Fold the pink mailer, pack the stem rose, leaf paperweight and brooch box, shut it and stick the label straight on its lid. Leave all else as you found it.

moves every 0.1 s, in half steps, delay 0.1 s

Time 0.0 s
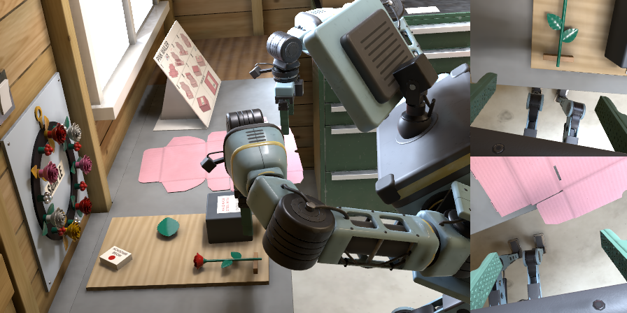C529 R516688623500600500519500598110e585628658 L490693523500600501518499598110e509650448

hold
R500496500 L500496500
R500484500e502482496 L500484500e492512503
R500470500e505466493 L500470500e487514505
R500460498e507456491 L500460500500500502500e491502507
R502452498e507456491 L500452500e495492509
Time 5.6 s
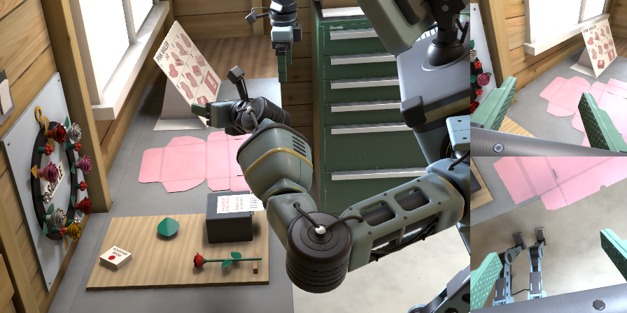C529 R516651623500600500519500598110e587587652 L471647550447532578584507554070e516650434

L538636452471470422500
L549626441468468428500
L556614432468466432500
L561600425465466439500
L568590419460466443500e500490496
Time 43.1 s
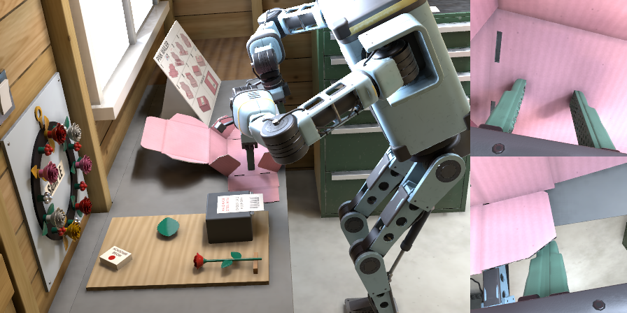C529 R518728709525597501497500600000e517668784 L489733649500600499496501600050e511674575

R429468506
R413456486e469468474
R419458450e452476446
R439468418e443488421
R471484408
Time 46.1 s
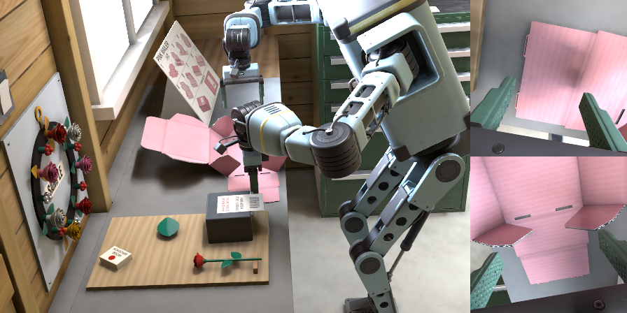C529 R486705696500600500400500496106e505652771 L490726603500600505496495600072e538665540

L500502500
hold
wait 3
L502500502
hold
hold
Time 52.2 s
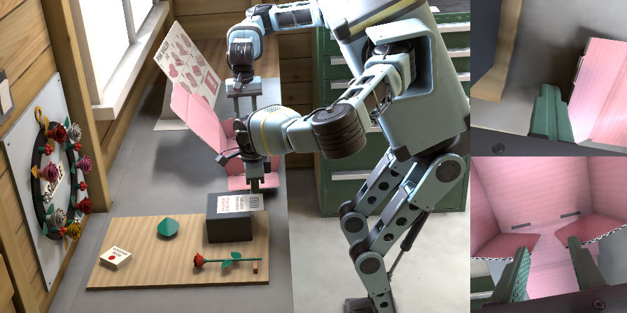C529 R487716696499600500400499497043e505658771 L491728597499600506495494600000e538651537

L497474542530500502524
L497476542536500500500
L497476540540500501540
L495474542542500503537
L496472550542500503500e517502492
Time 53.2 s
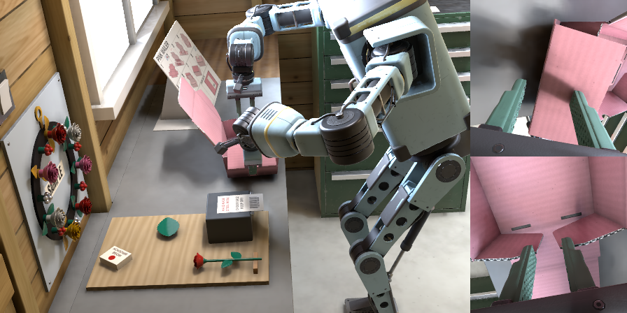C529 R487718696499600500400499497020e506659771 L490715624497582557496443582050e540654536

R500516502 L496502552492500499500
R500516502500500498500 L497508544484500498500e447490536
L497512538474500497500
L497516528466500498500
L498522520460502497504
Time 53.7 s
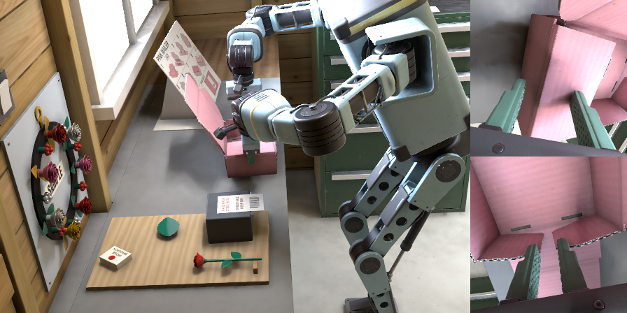C529 R487718696499600500400499497021e506659771 L489717636498591541495459591050e526652546

L501524512459502491500
L507526507460504483500
L512528499465506474500
L517528492470504468500
L520528488478502465500
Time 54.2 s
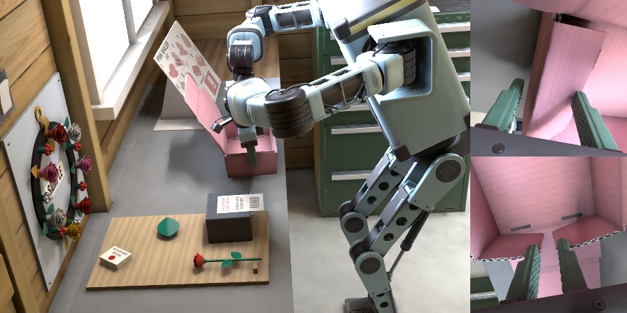C529 R487718696499600500400499497021e506659771 L492723637516598508495492600054e512650563

L520528484484502462500e479514538
R500516500 L518528484492502465500
L516524488500500470500
L513522493501500478500
L509518495500500484460
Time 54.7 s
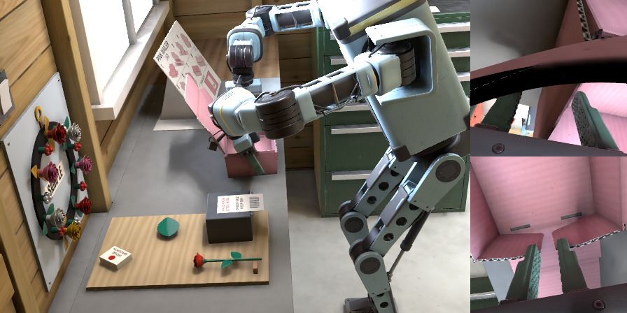C529 R487718696499600500400499497021e505659771 L496729634544590503495500600055e509656569

L504512497499500492460
L502512496498502496460
L503512494498502496465
hold
hold
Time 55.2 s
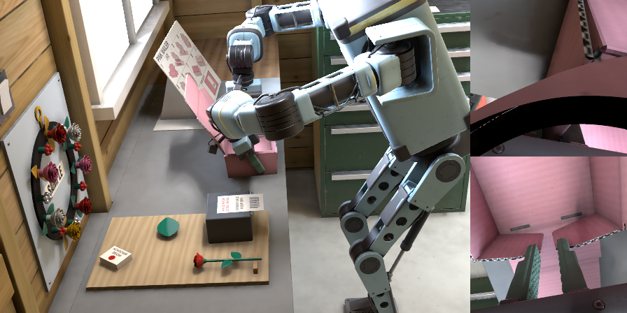C529 R487718696499600500400499497021e506659771 L496729634545589502496500600009e509656570

hold
hold
hold
hold
L504510498503498494509
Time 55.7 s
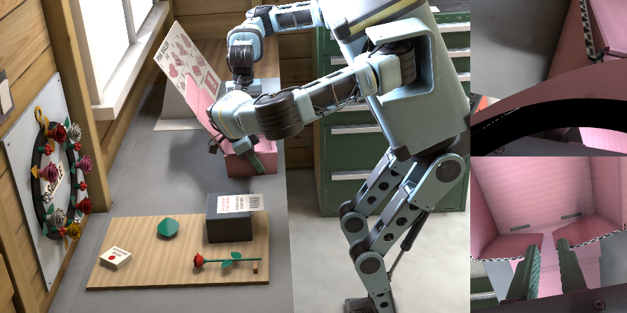C529 R487718696499600500400499497021e506659771 L496729634545589501496501600008e509656570

L504510500
hold
hold
L504514500
L504518500
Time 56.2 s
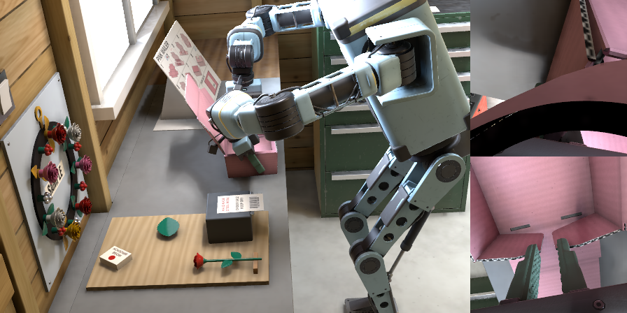C529 R487718696499600500400499497021e506659771 L496729634545589502496500600009e509656570

L504522500
L504524500
L504526500
L504526500
hold
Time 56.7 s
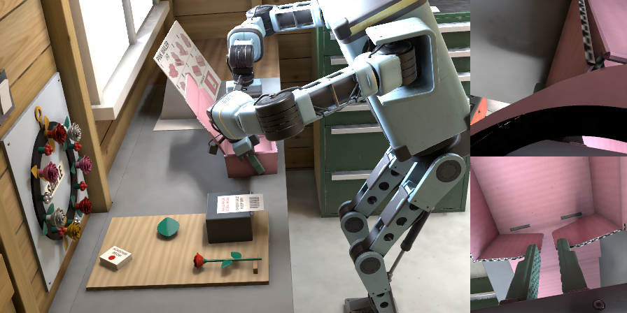C529 R487718696499600500400499497021e506659771 L496730634544590501496500600009e509656570

R500514496 L506522501501498492519
R501512476e489500477
R501510454500500498504 L506520499497498490500
R502512446 L507520489481498488500
R502514452500500498521 L506522481467500488500
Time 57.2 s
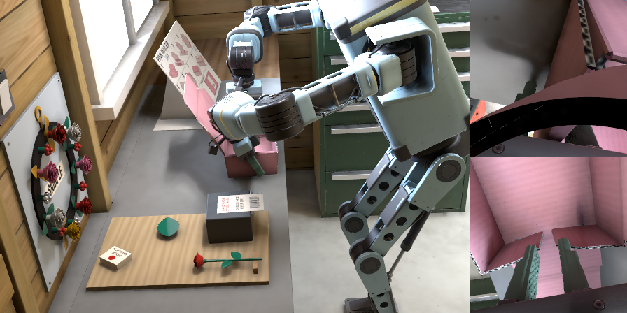C529 R487718688499600500400499497024e502659764 L496731634543590497495505600028e508656571

R501508460 L506520485473500489500
R499506472500500498535 L507518493491500489500
R499504476 L506512503511500489500
R498504484500500500540 L507506511525502489500e510512481
R499502492500500500528 L505502511523502491500
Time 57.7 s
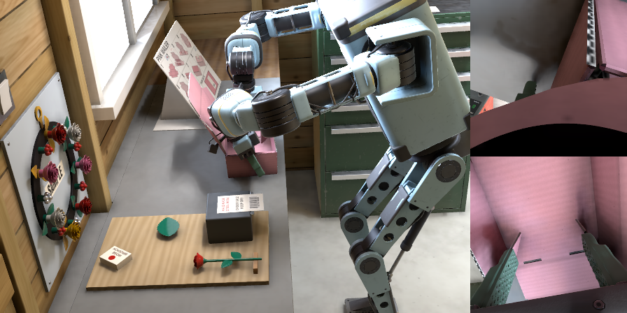C529 R488718680500600500400500496086e500660756 L496730633544590496495506600028e508656572

R500498500 L505500507513500491471
R499478506 L503500504507500493500
R499462508
R500470504
hold
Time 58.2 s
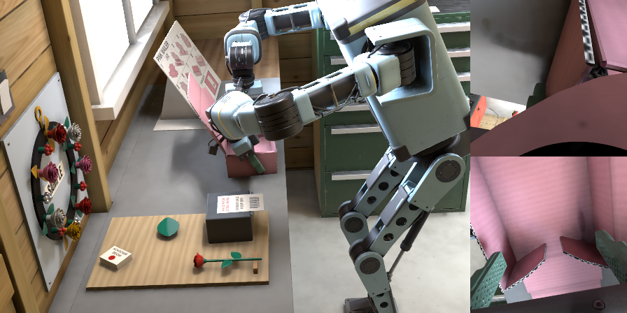C529 R488712681500600500400500496100e500657757 L496730634546589502495500600009e508656570

hold
hold
hold
L502506500
hold
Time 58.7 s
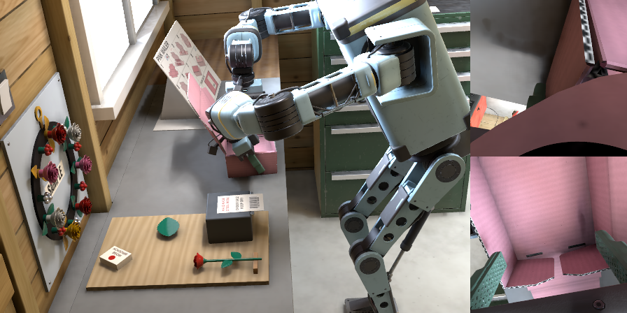C529 R488712681500600500400500496100e500657757 L496730634546589502495500600009e508656570

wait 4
R498502500
hold
hold
hold
B500502500
B501506499
B503512497
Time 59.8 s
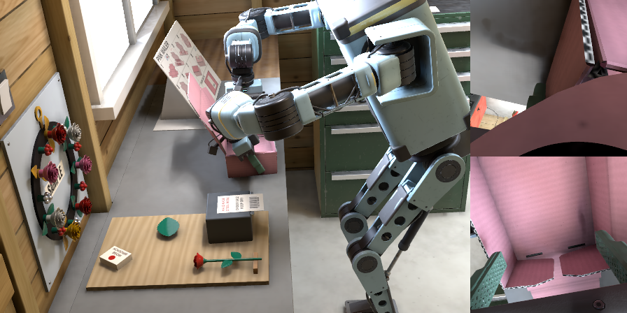C529 R487712681500600500400500497100e500657756 L496730634546589502496500600009e508656569

B504518495
B505523494
B506528493
B507532492
B507534491
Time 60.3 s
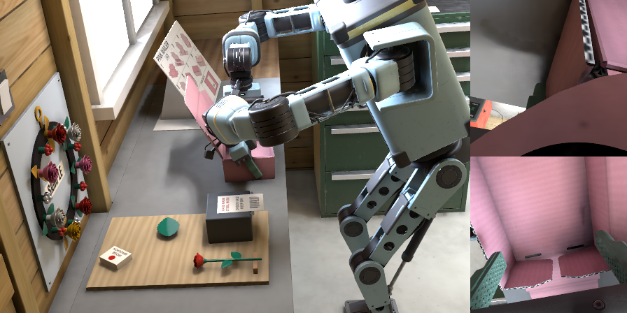C529 R485712671500600500400500499100e499657745 L494730625546589501498500600009e503656558

B507535491
B507535491
B507533492
B507531492
B506528493
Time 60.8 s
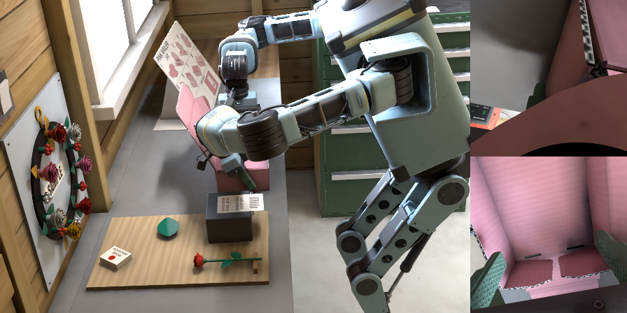C529 R482712656500600500400500502100e498657730 L489730609545589499502500600009e496656543

B505524494
B504519495
B503514497
B502507498
hold
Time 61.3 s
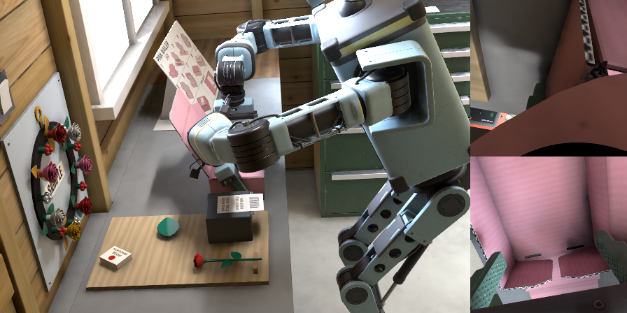C529 R480712647500600500400500504100e497657722 L485730600545589499504500600009e493656535

hold
hold
hold
hold
R502494532500528500472 L500504500500502498500
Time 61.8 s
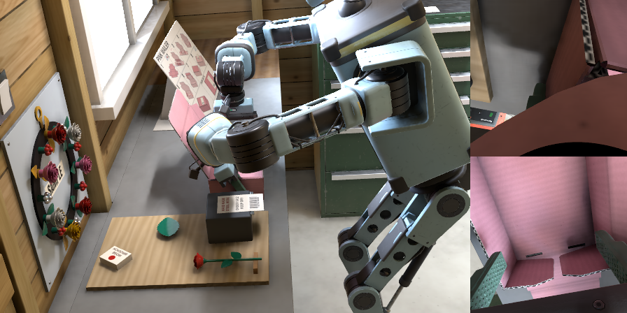C529 R480712647500600500400500504100e497657722 L485730600545589499503500600009e493656535

R504488567500556500500 L500506502500504496500
R506490583500574500500
R506498583500584500500
R505504579500588500500e543498565
R505510573500588500500
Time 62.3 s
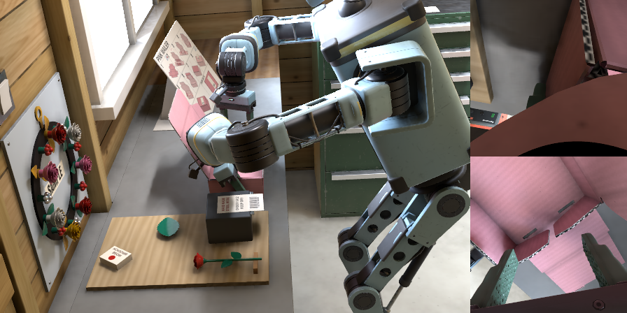C529 R481711665500600500420500560072e507658740 L485730600545589498504500600009e492656536

R504514571500590500500
R504522571498590498500
R501538573494584497500
R504554571492574497500
R502558551494550499500
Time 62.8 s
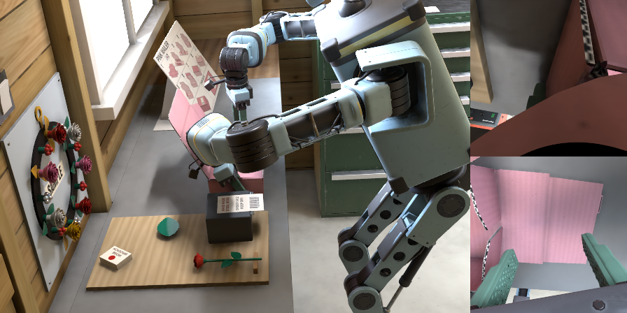C529 R482718685500600497488503599072e522661755 L485730600545589498504500600009e492656536

R501552528498526500500
R501532512
R500512504500502500500
Re500492502
hold
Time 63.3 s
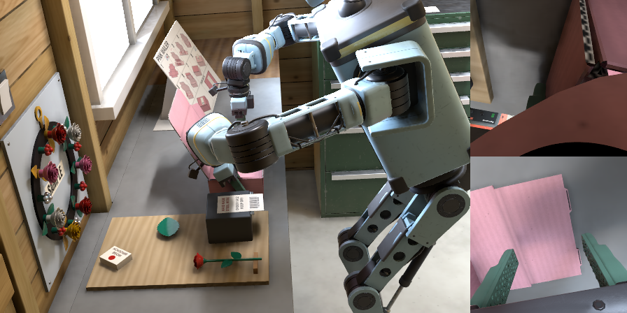C529 R483727690500600495506505600072e526663757 L485730600545589498504500600009e492656536

hold
R496516500
R492532501500498500500
R494536499
R496530498
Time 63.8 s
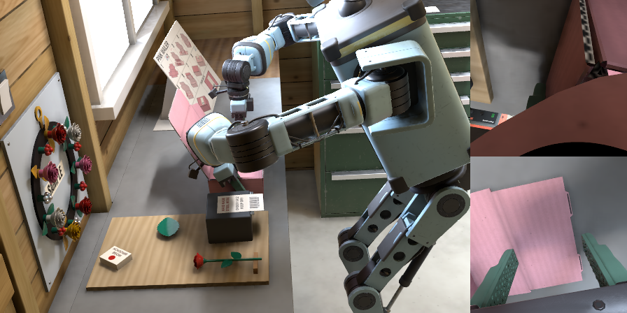C529 R482731691500600495505505600072e525665756 L485730600545589498504500600009e492656536

R497516490
R498506482
R500498480504498500500
R500488486510498499500
R499480488514500500500
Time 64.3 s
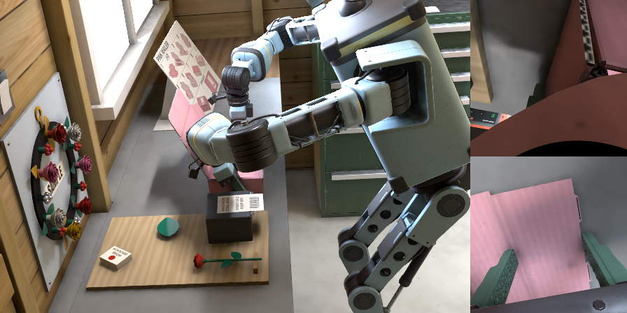C529 R482733689500600499505501600073e522666753 L485730600545589497504501600009e492656536

R498476486518500500500
R498476484522498499500
R498476480524498499500
R499478476526500499500
R497482473526500499500e452490446
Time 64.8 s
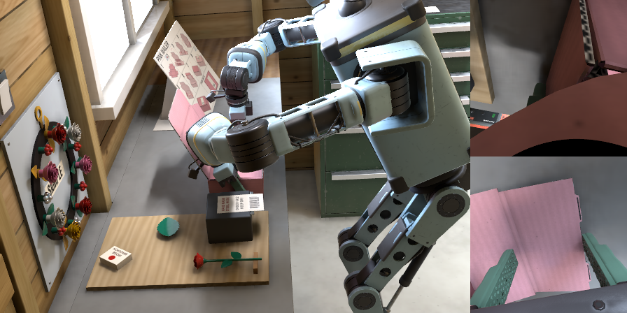C529 R482727686501598521505479598073e512665743 L485730600545589497504501600009e492656536

R498486470524498499500e451480442
R498488468522498499500e453472440
R498490464518500498500e457470440
R498494464512500499500e464470445
R498498464506498499500e471472452
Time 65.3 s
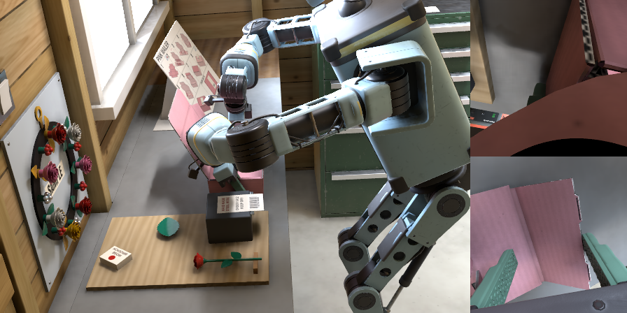C529 R481722680502590544505456590074e500657728 L485730600545589497504501600009e492656536

R498498468502498498500e480468463
R499484490492498501500e494452499
R500464514482500502500e513446542
R500450530478500501500e528456566
R500450536478500501460e539464575
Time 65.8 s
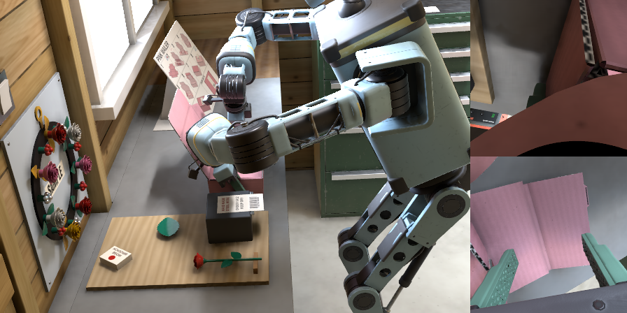C529 R481716678502591541505459591072e500646731 L485730600545589498504501600009e492656535

R503482561466500500460e568480605
R504516585454500501460e603502633
R505548593453500503460e616528623
R504566583462500501465e606536591
R500548550478500501500e565518550
